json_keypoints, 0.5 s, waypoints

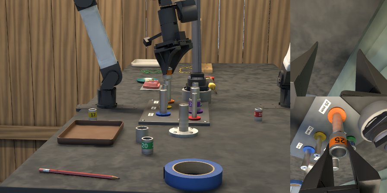R 47 -101 116, 19 18 -97, -70 71 0, 31. L 397 296 112, -1 -1 -100, -3 100 -1, 75. Camera 1617 -162 349, -98 -1 -20, -1 100 0
{"right": {"points": [24.8, -122.6, 232.1, 64.9, -119.3, 116.2, 29.1, -82.9, 116.1]}, "left": {"points": [398.3, 296.8, 231.8, 395.7, 343.3, 111.5, 398.5, 248.3, 112.2]}}

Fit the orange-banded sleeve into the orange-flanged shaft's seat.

{"right": {"points": [23.5, -122.3, 220.6, 60.1, -115.4, 104.7, 31.3, -86.2, 104.6]}}
